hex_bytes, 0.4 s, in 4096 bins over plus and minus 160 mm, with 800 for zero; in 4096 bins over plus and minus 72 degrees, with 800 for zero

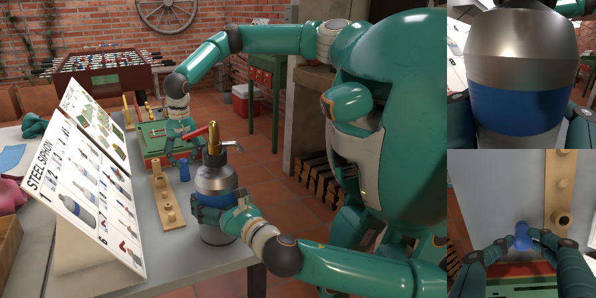R -140 435 835, -1 100 1, -95 -1 -32, 21, tips 0 -19 145, 12 18 146, -12 21 146. L -42 405 601, -55 0 83, 83 0 55, 73, tips 0 45 145, 12 -45 146, -12 -45 146. Base. Camera 501, -2 43 90, 100 4 0

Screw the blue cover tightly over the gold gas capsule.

86D8045DD803804737F26800800800800800800800800800800800800800800800894800800800800800800800800800800800800
